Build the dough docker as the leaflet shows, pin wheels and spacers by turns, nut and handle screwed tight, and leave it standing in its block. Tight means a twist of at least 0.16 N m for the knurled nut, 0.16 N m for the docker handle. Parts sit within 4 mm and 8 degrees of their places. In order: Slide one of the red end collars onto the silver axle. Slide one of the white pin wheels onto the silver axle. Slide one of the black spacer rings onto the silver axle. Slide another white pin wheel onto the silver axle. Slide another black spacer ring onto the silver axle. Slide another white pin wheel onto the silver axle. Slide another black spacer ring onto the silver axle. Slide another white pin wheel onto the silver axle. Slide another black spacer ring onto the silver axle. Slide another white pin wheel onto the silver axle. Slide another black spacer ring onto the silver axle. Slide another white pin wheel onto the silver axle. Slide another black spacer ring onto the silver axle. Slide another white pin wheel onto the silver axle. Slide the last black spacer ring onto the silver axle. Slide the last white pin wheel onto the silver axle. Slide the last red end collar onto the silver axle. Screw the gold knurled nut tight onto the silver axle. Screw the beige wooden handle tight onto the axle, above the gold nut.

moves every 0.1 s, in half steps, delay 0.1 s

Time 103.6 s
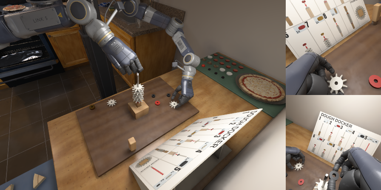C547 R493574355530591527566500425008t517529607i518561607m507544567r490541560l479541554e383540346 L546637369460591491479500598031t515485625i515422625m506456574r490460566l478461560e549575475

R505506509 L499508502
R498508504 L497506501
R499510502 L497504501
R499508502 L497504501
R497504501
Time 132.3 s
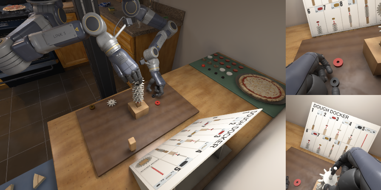C547 R495586356531593521555500417017t515522625i515566626m507544566r490542559l479540554e389557346 L516640385473591469425500566020t517477606i517429608m507456574r490460566l478461560e544584490

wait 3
R497500501t501504499i501496499 L499500502
Rt499500500i500499500
Rt500498500i500502500 L498502499
Rt500497500i500503500 L498504499
R497494501t500496500i500504500 L498504499
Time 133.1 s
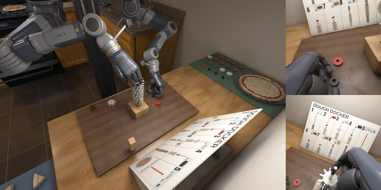C547 R494586355531593521555500417019t515521625i515567626m507544566r490542559l479540554e389557346 L516641385473591469425500566020t517477606i517429608m507456574r490460566l478461560e543585490

R494490499t500493500i500509500m500500502r500500502l500500501 L498504499
R482484492t500495500i500509500m500500505r500498503e485488500 L498504499
R469484485t500498500m500500506r500498503l500499502e473488502 L498504499
R457492484m499500505r500499503 L498502499
R447508486l500500502 L498502499
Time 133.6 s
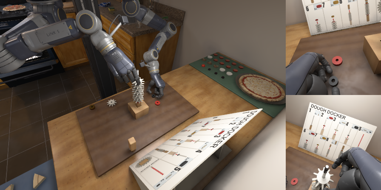C547 R491584353531593520555500417030t515515625i515577626m507543571r490540562l478540555e385555346 L516642385473591469425500566020t517477606i517429608m507456574r490460566l478461560e543586489

R442530499500498500500m500500502r500500502l500500502
R443552513503496499500m500500501r500500502 L497502501
R445568527503496499500r500500502l500500502e437548530
R448578536500496500500e439550535 L499502502
R448584541501496498500l501500501e437554545 L499502502
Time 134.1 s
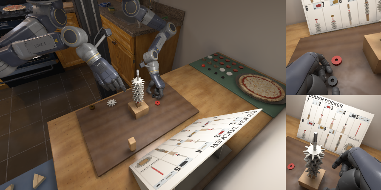C547 R475596355531592522557500418030t515515625i515578626m506543574r490540565l478540558e368565351 L516643384473591469425500566020t517477606i517429608m507456574r490460566l478461560e543586489

R448584541501496498500l501500501e434554552 L499502502
R448582541501496498500e438548558 L499502502
R450582540e443542563 L499502502
R457578536502496501500 L500502500
R466574529 L500502500
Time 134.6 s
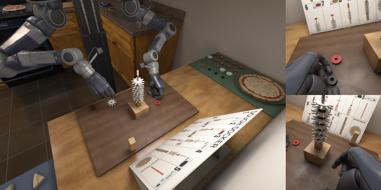C547 R461620366533591524560500420030t515515625i515578626m506543574r490540566l479540559e351579367 L516644384473591469425500566020t517477606i517429608m507456574r490460566l478461560e542587489

R477566518500498500500 L499502502
R486554512 L499502502
R493536506
R497522501 L499502502i499500500
R497510501
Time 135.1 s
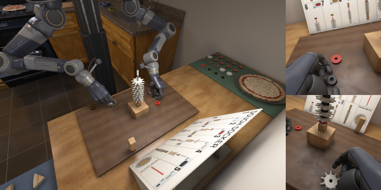C547 R456634370532591525561500421030t515515625i515578626m506543574r490540566l479540559e344585378 L516644384473591469425500566020t517477606i517429608m507456574r490460566l478461560e542587489

Lt500500501
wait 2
Lt500501501
hold
R502498501
hold
R500500500 Lt499501501
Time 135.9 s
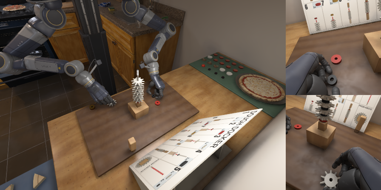C547 R456635370532591525561500421030t515515625i515578626m506543574r490540566l479540559e345586378 L516644384473591469425500566019t517477606i517429608m507456574r490460566l478461560e542587489

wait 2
Lt500497500i500504500
L499504502t500495500i500505500
hold
L501502503i500505500
Li501505500
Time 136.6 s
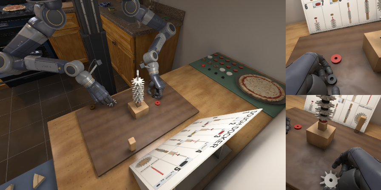C547 R456635370532591525561500421030t515515625i515578626m506543574r490540566l479540559e345586378 L516644385473591469425500566016t517475606i517433608m507456574r490460566l478461560e542587489

Lt500497500i501505500
Lt500497500i501505500
L502500501t500496500i500505500
L502496501t500495500i500503500
L503486499t499498499i500502499
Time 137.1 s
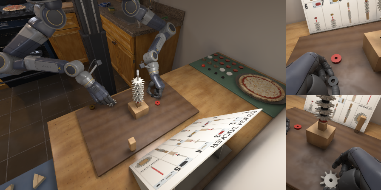C547 R456635370532591525561500421030t515515625i515578626m506543574r490540566l479540559e345586378 L516644385473591469425500566010t518473607i518440608m507456574r490460566l478461560e542587489

L499468497500502500500t500496498i501504497m500500497r500500497l500500498
L495452496500504500500t500498498i501503497l501500497
L492432488500506500500t500499499m500500497r500500497e527458477
L491416481500510500500m500500497r500500497l501499498e534444467
L489408474500514500500i500503499m500500497l500500498e534436462
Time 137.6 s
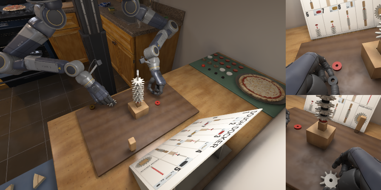C547 R457635370532591525561500421030t515515625i515578626m506543574r490540566l479540559e345586378 L516634383472591470427500568008t517471606i518439608m507456571r490460563l479461557e546581487

L485406468500516500500m500500497r500499498l500500498e529434458
L484404467500518500500r500499498l500499498e523430456
L484402465500518500500e521428461
L486402466500518500500t500498499i501504498m500500499r500499498e513430460
L486404466500518500500t500499499l500500499e509434465
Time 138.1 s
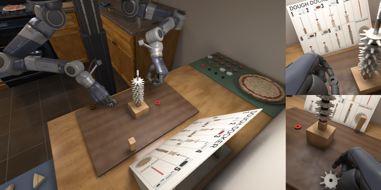C547 R457636370532591525561500421030t515515625i515578626m506543574r490540566l479540559e345586378 L512611375469591474437500578008t517471606i518439608m507456567r490459560l479460554e553562476

L484404465499518502500i500503499e501442461
L484404467499518502500e500448465
Re502502496 L479416467500516500500r500500501e495456461
L474428469500514500500e493464460
L471446472498510499500
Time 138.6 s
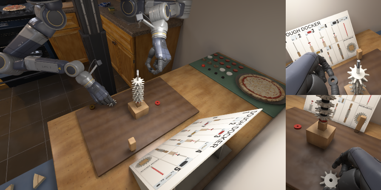C547 R457636370532591525561500421030t515515625i515578626m506543574r490540566l479540559e345586378 L507582364465592481452500588008t517471606i518439608m507456567r490458559l478459553e554546465

L470466479497506501500
L475484487
L483494495
L492498499
hold
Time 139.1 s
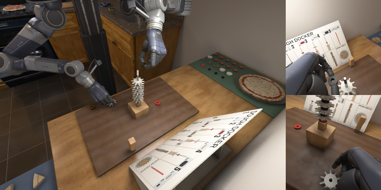C547 R456635370532591525561500421030t515515625i515578626m506543574r490540566l479540559e345586378 L500574359463591482457500590008t517471606i518439608m507456567r490458559l478459553e552542457

hold
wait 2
R499502502500502500500 L492500499
R497504501 L483500495
R496508500500504500500 L476500490
R496510500500504500500 L472502488e489490474
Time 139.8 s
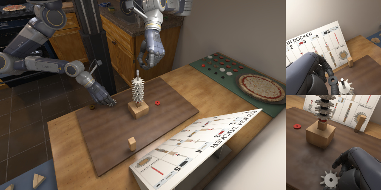C547 R456636370532591525561500420030t515515625i515578626m506543574r490540566l479540559e344586378 L499574358463591482457500590008t517471606i518439608m507456567r490458559l478459553e551542455

R497510501500504500500 L482504492
R497508501 L490506498
R499508502 L497510503
R501506503 L498510504
R501504503 L501506503
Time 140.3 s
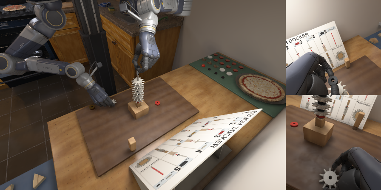C547 R456639369533591524558500419030t515515625i515578626m506543574r490540566l479540559e344589381 L494576356463591482457500590008t517471606i518439608m507456567r490458559l478459553e550541451

R499504502 L499504502
L499502502
hold
hold
Rt500506500i500494500 L499500502t500500501i501504498l501500501
R499502502 L499502502
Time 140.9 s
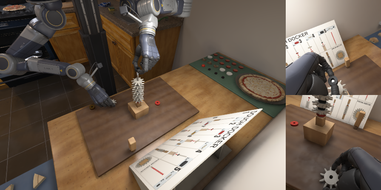C547 R456640370533591524558500419030t515515625i515578626m506543574r490540566l479540559e344589381 L494577356463591482457500590008t517471606i518439608m507456567r490458559l478459553e550542451

Ri500494500 L499504502
R500500500t500506500i500494500 L501506503
Ri500494500 L501510503
Rt499506499i500494499 L499512502
R499498502t499507499i500493499 L499514502
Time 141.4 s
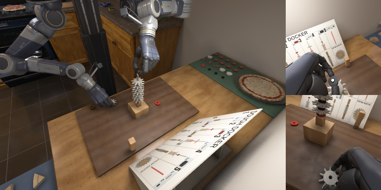C547 R456640369533591524558500419022t516520625i515571626m506543574r490540566l479540559e344589381 L494578356463591482457500590009t517472607i518439608m507456567r490458560l479459554e550543451

Rt499507499 L498518504
Rt500506500 L498522504
R499498502t500502500i500499500 L499522502t500499498
R499494502t500506499i501494499 L499520502
R499488502t500510497i501490497m500500497r500500497l500500498 L499516502e500502500
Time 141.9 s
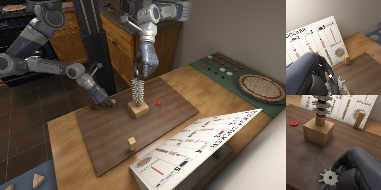C547 R456639369533591524558500419018t515522625i515568626m506543574r490540566l479540559e344589381 L494584356463591482457500590009t517472607i518439608m507456567r490458560l479459554e550546452

R501474503t501513497i502487497 L498512504
R501462503t501511497i502489497m500500497r500500497l501500497 L500508504501500498500
R498454504t501508499i501493499m500500497r500500497 L501508503
R498452504t500506499i500495499m500500497r500500497l501501498e500478478 L499506502
R501462503m500500497l500500498 L499504502
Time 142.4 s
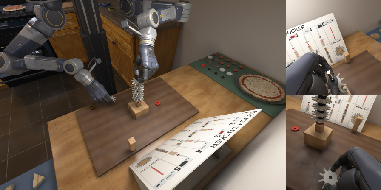C547 R456633369533591524558500419016t515524624i516567625m506543571r490540563l479540557e344586379 L494587356464591482457500590009t517472606i518440608m507456567r490458560l479459554e550547452

R502476501i500494499r500501498l500501498 L499502502
R501488503t501506499m500501498
hold
hold
R502492496500498500500 L499500502t500499500i500502499
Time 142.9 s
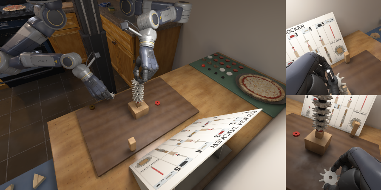C547 R456626370533591524558500419017t515524625i515568626m506544567r490540560l479541554e344584376 L494589356464591482457500590009t517472606i518440608m507456567r490458560l479459554e550548452

R506480492 L499502502t500499500i500501500
R512466483500496500500 Lt500501500i500499500
R516456477500494500500 L501498503t500503500i500498500
R520444469498492499500e520450452 L506496507t500505501i500497499
R523436466497490501500 L513496510t500505501i500496500
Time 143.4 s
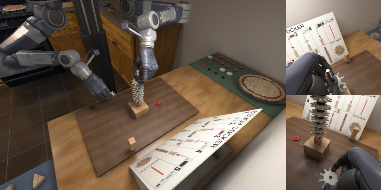C547 R458619366532591525561500421017t515523625i515567626m506544566r490540560l479541554e347579370 L494589356464591482457500590011t517473606i518438608m507456567r490458560l479459554e550548452

R526432465499490502500 L528496516t498509501i499488500m500500503r500500502l500500502
R527430466500492500500 L541498522t499505499i498489500m500500505
R529432467498492499500 L547512527m500500506e512510544
R531434468498492499500 L548532529r500500502l500500502e510518548
R534434471500490500500 L544558530m499500503e507536549
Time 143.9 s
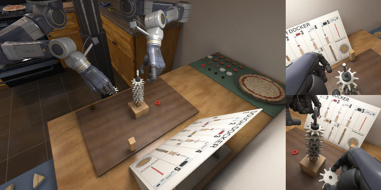C547 R465601355529592527568500426017t515523625i515567626m506544566r490540560l479541554e354563358 L503590360464592482457500590025t516481606i516426608m507456571r490458562l479459556e553549460

R537434474500490500500 L538578527r500500502e505544545
R539434475497492501500 L536588524500498500500r500500502l500501501e499550539
R541434476497492501500 L534592523e495552537
R540434478500492500500 L531592524r500501501l500501501e492550534
R538438482500492500500 L531592524r500501501e491546531
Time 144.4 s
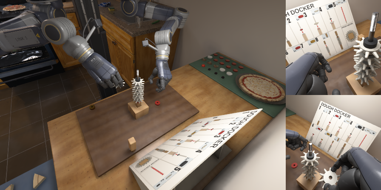C547 R475584348526593528573500432017t515523625i515567626m506544566r490540560l479541554e366551350 L513608366463591482456500590025t517481606i516425607m506456574r490458564l478460558e553561472

R539446490498492499500 L526588522l501500501e488544523
R537458500498494499500 L519582517r500501501e487542516
R530472511 L512570512e488534508
R523482518500498500500 L508554508
R514490517 L503534503
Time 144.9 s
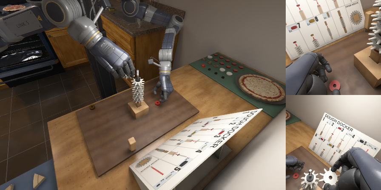C547 R487570346523593529578500437017t515523625i515567626m506544566r490540560l479541554e377544347 L521635371463591482456500590025t517481606i516425607m506456574r490460566l479461559e550573479

R508496512 L499520502
R503500508 L497508501
L497502501
hold
hold
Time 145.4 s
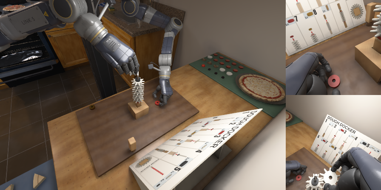C547 R489569348523593529578500438017t515523625i515567626m506544566r490540560l479541554e380543346 L521641372464591482456500590025t517481606i516425607m506456574r490460566l479460559e549576479

hold
hold
R497498503
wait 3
R503500508 L500500500
R509500515t499506499i501493498m500500501r500501500 L500502500
R515500521 L499506497
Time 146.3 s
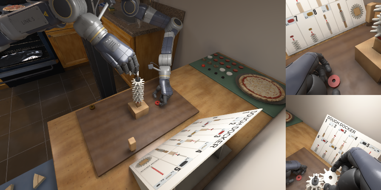C547 R489568349523593529578500438017t515523625i515567626m506544566r490540560l479541554e380543346 L521641372464591482456500590025t517481606i516425607m506456574r490460566l479460559e549576479

R519500528e520488498 L499510497
R519500528 L499508497
R514502523 L498506499
R507506514 L497506501
R502508505 L497506501
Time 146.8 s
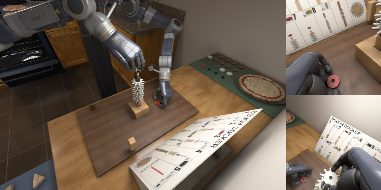C547 R494569355523593529578500438017t514523625i515567625m506544567r490541560l479541554e385541346 L521643371464591482456500590025t517481606i516425607m506456574r490460566l479460559e548577478

R499508502 L499504502
R497508501 L499504502
R497506501t502506499 L499504502
R497504501
L499502502t501500500
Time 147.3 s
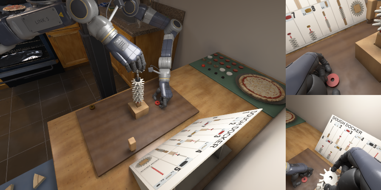C547 R495571356523593529578500438017t514523625i515567625m506544567r490541560l479541554e385542345 L521644371464591482456500590025t517481606i516425607m506456574r490460566l479460559e548578478

hold
hold
R499500502 L497502501t500496500i501505500
R499502502
R499504502
R499506502 Li500504500
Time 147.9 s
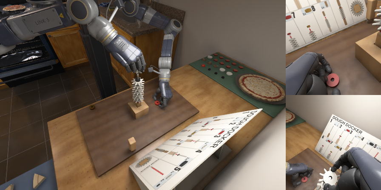C547 R495572356523593529578500438017t516523625i515567625m506544567r490541560l479541554e385543345 L521645371464591482456500590023t517480606i517429607m506456574r490460566l479460559e548578478

R497510501 Li500504500
R497512501 Lt499500501i500504501
R497516501 Lt499502500i501504500
R499520502 L500500500i501505500
R499520502t499507499 L499496502t499502500i501505500
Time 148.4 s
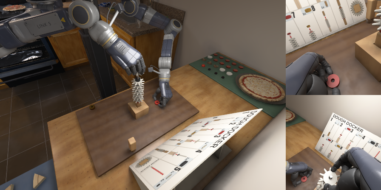C547 R495575356523593529578500438017t516523625i515567625m506544567r490541560l479541554e385545345 L521644371464591482456500590019t517479606i517434608m506456574r490460566l479460559e548578478

R499516502e499506497 L499488502i500505500
R497512501e498500499 L497474501i500505500
R497508503 L497460501i500505500
R497508503 L499452502i501505500e512472498
R499508502 L499452502i501505500e512470497
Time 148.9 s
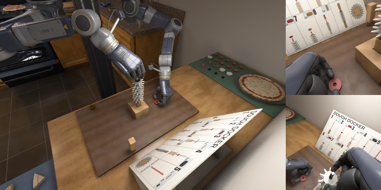C547 R495580356523593529578500438017t515523625i515567625m506544567r490541560l479541554e384546345 L521639371464591482456500590017t516481606i518441608m506456574r490460566l479460559e549576478

L497462501i501505500e510476498
R499502502 L497474501i500505500
Lt500498500i500501499
L497496501t500495499i500503497m500500498r500500498l500500499
Rt502506499i501494499 Lt500496500i500502500m501500500r499500500l500501500
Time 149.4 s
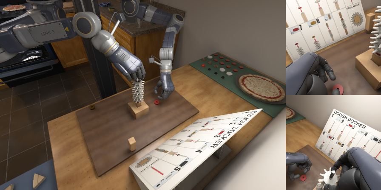C547 R495581356523593529578500438017t514523625i515567625m506544567r490541560l479541554e384547345 L522631371464591482456500590014t516481606i519447608m506456574r490460566l479460559e551571478

Lt501495500m500500501
Lt501496500r500500501l500500501
Lt501495500
Lt500495500
Lt500495500
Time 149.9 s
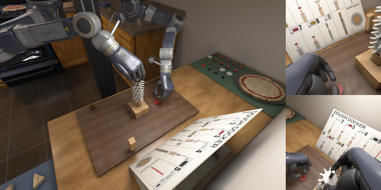C547 R495581356523593529578500438017t516523625i515567626m506544567r490541560l479541554e384547345 L521631371464591482456500590005t517473606i519449608m506457574r490460566l479461560e551571478

Lt500495500
Lt500496500i499493500
L498502504t500506500i498483499
L498508506t499512500i497479500
L495516507t499511499i498483499
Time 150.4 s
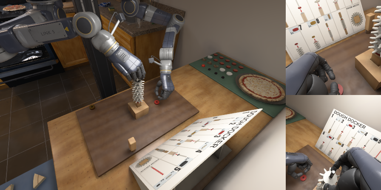C547 R495581356523593529578500438017t516523625i515567626m506544567r490541560l479541554e384547345 L521631371464591482456500590001t517467606i519446608m506456575r490460566l479461560e551571478

L498524506t499508501i499491500
L498528504t500504501
L498530504t500502500
L498524504
L499516502
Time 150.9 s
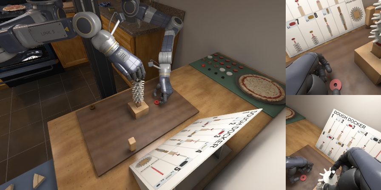C547 R495581356523593529578500438017t516523625i515567626m506544567r490541560l479541554e384547345 L521638372464591482456500590025t517481607i516425608m506456575r490460566l479461560e549575479

hold
L497500501
hold
Rt500506499
Ri501495499
R497500501t500502500i500498500
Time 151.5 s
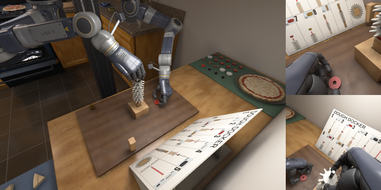C547 R495581356523593529578500438017t516523625i515567626m506544567r490541560l479541554e384547345 L521640372464591482456500590025t517480606i516425608m506456575r490460566l479461560e549577479

Rt500499500i500501500
Rt500498500i500502500
Rt500497500i500503500
R497492501t500496500i500504500
R494484498t500492500i500509500m500500502r500500502l500500502
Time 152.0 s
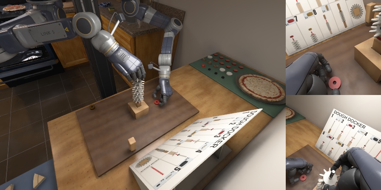C547 R495581356523593529578500438020t515522625i515569626m506544567r490541560l479541554e384547345 L521640372464591482456500590025t517480606i516425608m506456575r490460566l479461560e549577479

R483480480t500495500m500499505l500498503
R468478463m500499505
R463482458m500500504r500500502l500498503
R467490464l500500502e474498504
R481494479m500500502r500500502e486496503
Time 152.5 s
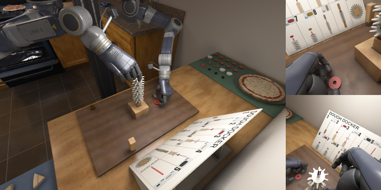C547 R489577349523593529578500438031t515515625i515578626m506543572r490541562l478539557e379547346 L521640372464591482456500590025t517480606i516425608m506456575r490460566l479461560e549577479

Rr500500502l501500502
hold
Rr500500502
Rr500499501
Rt500499500i500503500m500500502
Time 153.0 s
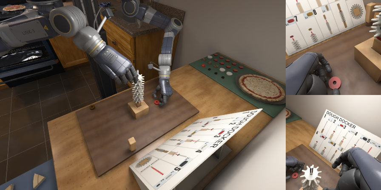C547 R487576346523593529578500438031t515515625i515578626m506543574r490541566l479539560e377547347 L521640372464591482456500590025t517480606i516425608m506456575r490460566l479461560e549577479

Rt500491501i502511501m499503518
Rt500481500i505517501m498519539
Rt500476498i506522498m499552546
Rt500481497i506515498m501554532
Rt500490498i504510498m502537512
Rm501520500
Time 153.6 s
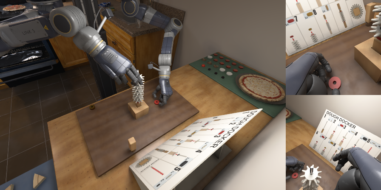C547 R487576346523593529578500438087t515492624i521602625m505586625r491540566l479539560e377547347 L521640372464591482456500590025t517480606i516425608m506456575r490460566l479461560e549577479

hold
hold
R490506504497498501500t500502501i500498501m500497500 L497500501
R476516505497496501500t500510501i500490501m500487500 L497502501
R460528507495492502500t500511501i500489501 L497504501
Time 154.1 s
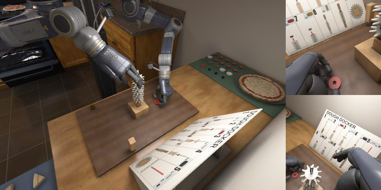C547 R486577346523593529579500438096t515488623i524605624m506605625r491540566l479539560e376547347 L521640372464591482456500590025t517480606i516425608m506456575r490460566l479461560e549577479

R446540510490488504500t500513501i500488500m500488500 L497504503
R432552512489486506500i500489499m500488500 L497504503e501496494
R424558515489482506500i500489500m500488500 L497504501
R421560516487482505500t500503498i500488500m500488500e431530536 L497504501
R421562516486482507500t500507499i500487500m500489500 L497506503
